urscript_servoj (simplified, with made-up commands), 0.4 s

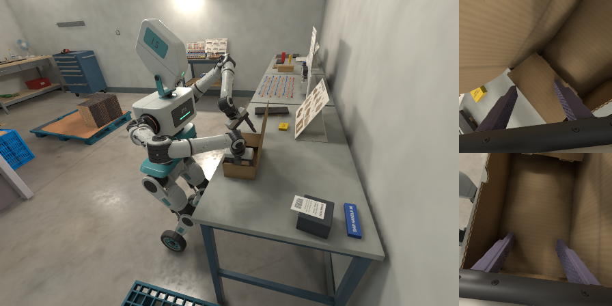R joints 102 36 -107 89 -60 64 -53, 498 -84 18, -5 42 -91, 99 12 0, 84. L joints 130 12 -121 106 -81 80 49, 472 119 92, 36 34 -87, -46 -74 -49, 75. Torso joints 279. Base. Camera 783 -887 699, -33 76 -57, 93 36 -6
right: servoj([1.7717, 0.6255, -1.8681, 1.5447, -1.0557, 1.1144, -0.9178])
right: rq_move(88)
left: servoj([2.2604, 0.2095, -2.1171, 1.8579, -1.4186, 1.3894, 0.8629])
left: rq_move(106)
set_torso([0.279])
set_base([0.000, 0.000, 0.0000])

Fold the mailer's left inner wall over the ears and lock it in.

right: servoj([1.7510, 0.6195, -1.8958, 1.5562, -1.0920, 1.0872, -0.9046])
left: servoj([2.2728, 0.2218, -2.1474, 1.9647, -1.5734, 1.3412, 0.7425])
left: rq_move(107)
set_torso([0.277])
set_base([0.000, 0.000, 0.0002])
